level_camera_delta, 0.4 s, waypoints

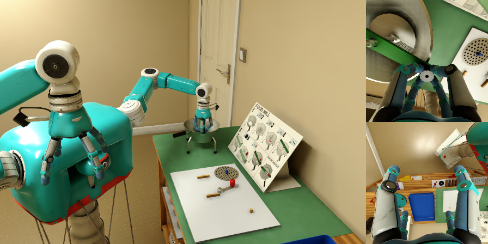R -224 333 516, 0 100 0, 58 0 81, 126, tips 0 -73 123, 72 0 123, 0 72 123, -72 0 123. L 101 669 1346, 0 100 0, 98 0 -21, 19, tips 0 16 122, 17 0 122, 0 -16 123, -16 0 123. Base. Camera 830, 0 42 91, 100 0 0

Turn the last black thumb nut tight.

R500500500 L500500500500609500485t500483491i477500486m500527483r527500483 B500500500
